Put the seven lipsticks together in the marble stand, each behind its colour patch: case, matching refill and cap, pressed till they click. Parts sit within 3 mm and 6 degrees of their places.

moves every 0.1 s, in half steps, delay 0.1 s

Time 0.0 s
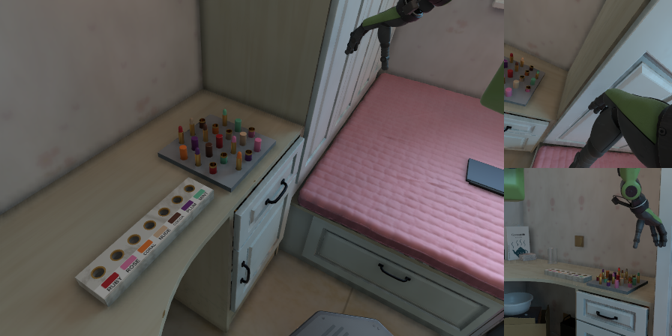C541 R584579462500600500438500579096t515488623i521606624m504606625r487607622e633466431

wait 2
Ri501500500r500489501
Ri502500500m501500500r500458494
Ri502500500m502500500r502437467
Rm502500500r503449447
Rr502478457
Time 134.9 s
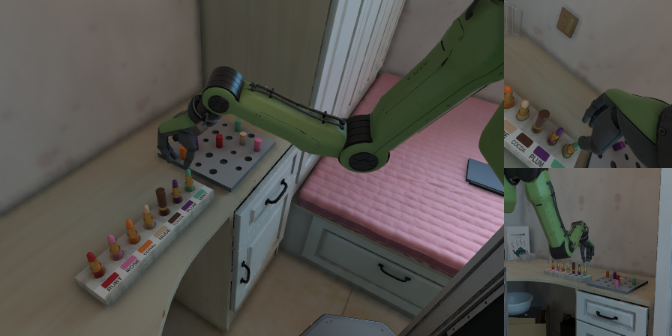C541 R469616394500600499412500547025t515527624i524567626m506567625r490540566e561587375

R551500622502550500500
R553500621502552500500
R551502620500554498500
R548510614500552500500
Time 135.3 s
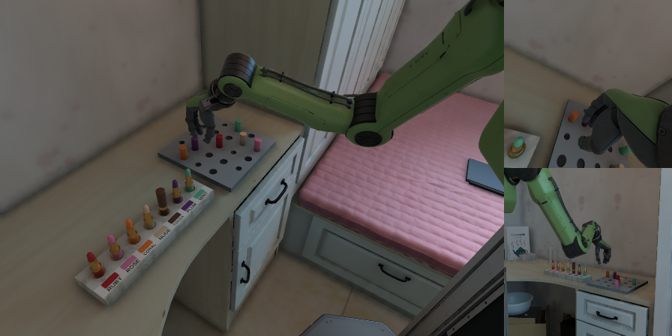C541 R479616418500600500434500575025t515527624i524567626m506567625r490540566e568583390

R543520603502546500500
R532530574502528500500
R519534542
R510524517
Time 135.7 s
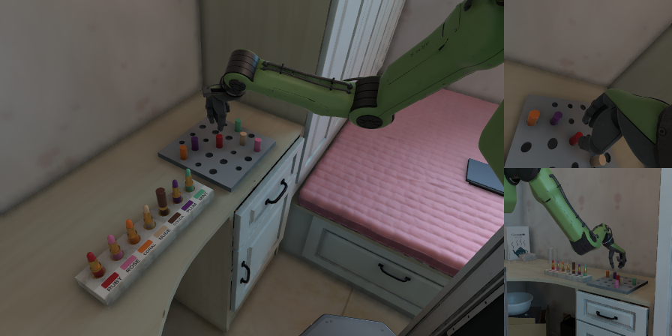C541 R486621437500600500457500590025t515527624i524567626m506567625r490540566e571579400

hold
R502500500500500500500
hold
R500502500
R498518500500496500500
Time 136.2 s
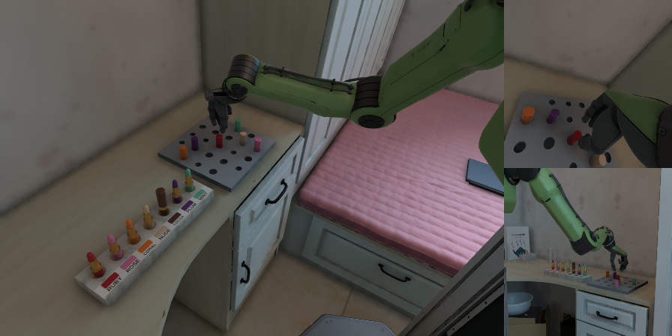C541 R487623438500600500457500590025t515527624i524567626m506567625r490540566e572579400

R498536498500490500500t500503500i500495500m500496500
R498546498500488500500t500504500i500494500m500495500
R500544498500490500500t500504500i500494500m500495500
R500528500500494500500t500504501i500494500m500495500
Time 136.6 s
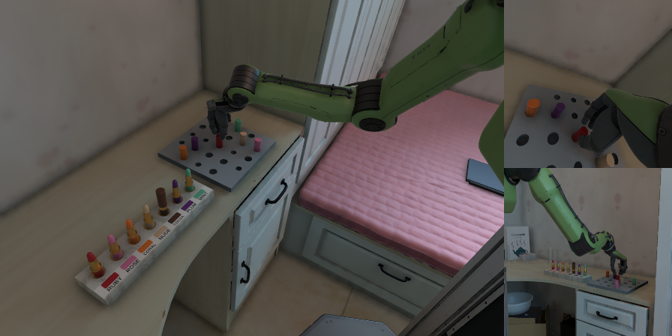C541 R487631438500600500451500587018t515530624i524562626m506563625r490540566e572580399

R500512500i500494500m500495500
Rt500502499i500498499m500498499
Rt501510496i499496498m500496498r500500498
Rt502518493i498493497m500494496r500500497
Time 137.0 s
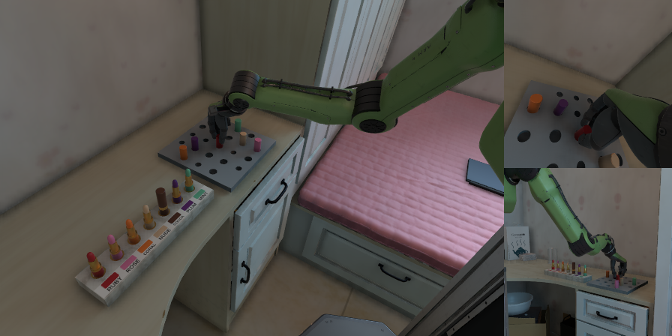C541 R487633438500600500450500586014t515530625i524559626m506560625r490540566e572580398

Rt502519493i498492497m500492496
R500496500t501518494i498490497m500491496r500500497
R500478500500504500500t500511497i499493498m500493498r500500497
R498452498500510500500
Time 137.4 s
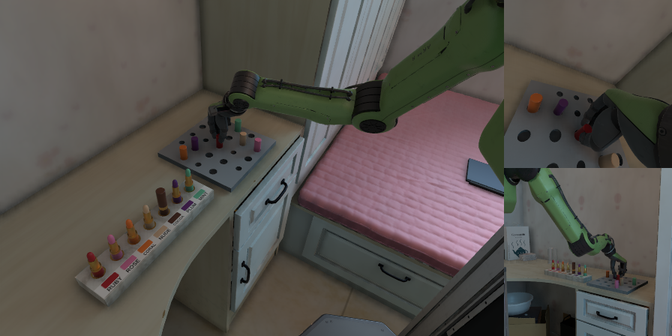C541 R487633438500600500450500587011t516533623i524559625m506560625r490541562e572580398

R493418487500512500500r500500497
R487396472t501512496
R474404447500492500500t501514496m499493497r500501497
R462426423500474500500t502516495i498493497m499492496
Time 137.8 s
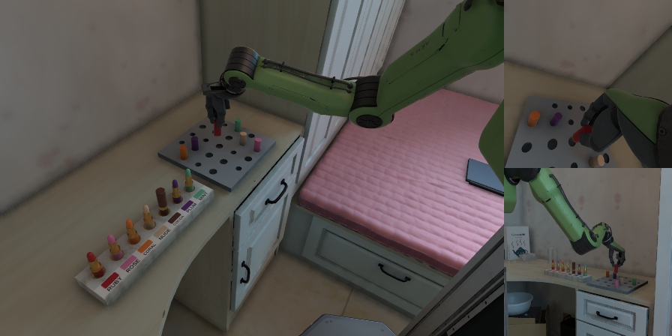C541 R485616434500600500455500589012t515532624i524558625m506560625r490541559e570578400

R451460400500456498500t502517494i498492497m499491496r500501498
R444484385500446498500t502518494i498491497r500501498
R439496377498442500500m500491496
R439500375500444500500r499501499
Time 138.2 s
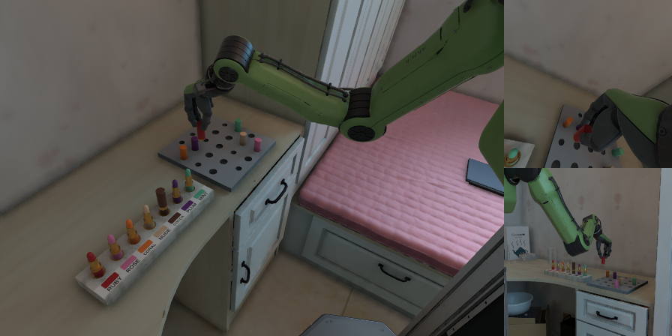C541 R476608413500600500429500571011t515533624i524558625m505560625r490542556e564581392

R440500373500446500500
R442500373500448500500
R440500373500450502500
R439502375500452502500
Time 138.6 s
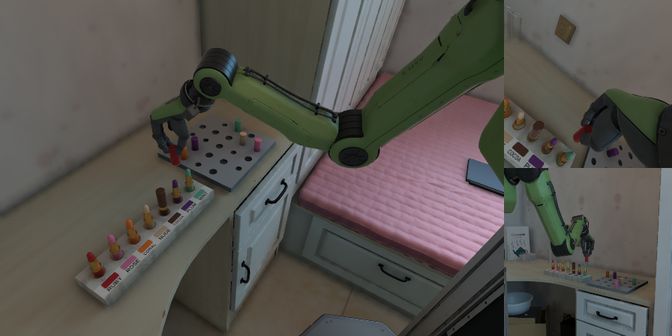C541 R464608388500600500408500538011t515533624i524558625m506560625r489543555e556585375

R439500375500454500500
R442500373500454500500
R442500373500456500500
R441500375498458500500
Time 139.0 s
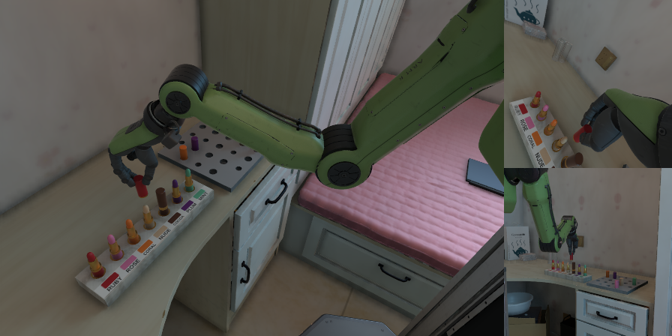C541 R451608362500600500400500505011t515533624i524558625m506560625r489543555e546582359

R441500377498462500500
R446502383500466502500
R460506407500474502500
R473508437500484502500
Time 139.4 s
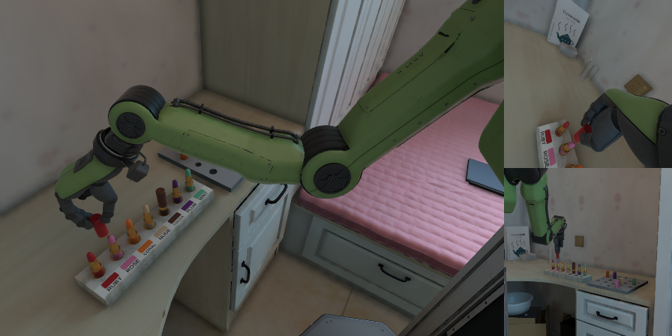C541 R440609338500600500402500479011t515533624i524558625m506560625r489543555e535574345

R487506468500492500500
R495502487
R500500498
hold
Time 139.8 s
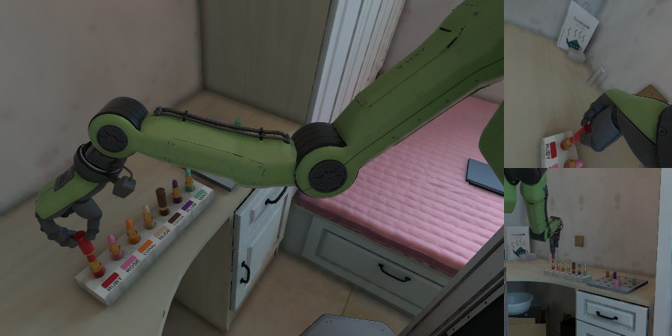C541 R437610332501600500404501473011t515533624i524558625m506560625r489543555e532571342

hold
R500500498
R498500496
R498504498
R500510500
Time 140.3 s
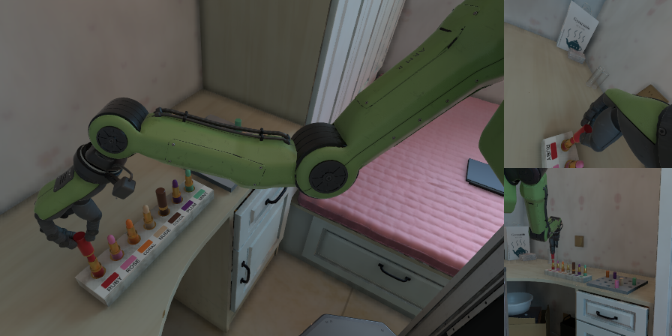C541 R437610332500600500404500473011t515533624i524558625m506560625r489543555e532571342

R502522500
R502532500500502500500
R502538500
R502540500500502500500
